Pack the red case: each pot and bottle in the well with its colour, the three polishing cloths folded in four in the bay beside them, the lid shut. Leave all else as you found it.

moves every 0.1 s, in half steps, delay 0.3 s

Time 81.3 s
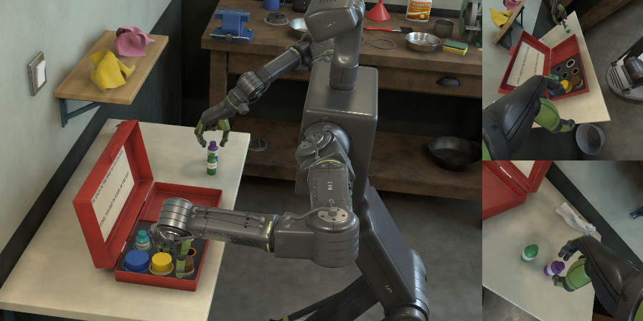C532 R492763697500600500400500499040t515519624i524575625m506574626r490540566l478539560e571699750 L479739530500600500518500402063t515492625i524415626m507414626r490460566l478461560e551681484

hold
Ri500496500m500495500
Rt500503500i500496500m500496500
Rt500503500i500496500m500496500
Rt500503500i500496500m500495500
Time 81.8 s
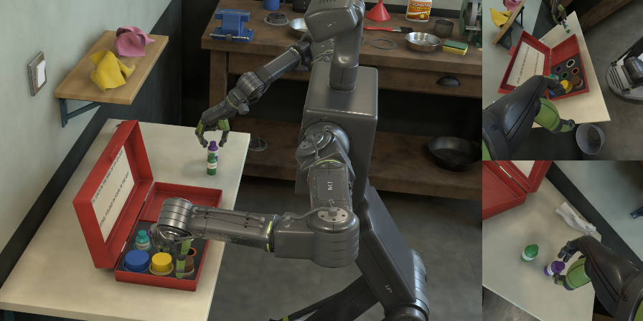C532 R492763697500600500400500499032t515523624i524571625m506569625r490540566l478539560e571699750 L479739530500600500518500402063t515492625i524415626m507414626r490460566l478461560e551681484

Rt500503500i500496500m500496500
Rt500503500i500496500m500496500
Rt499503500i500496500m500495500
Rt499504500i500496500
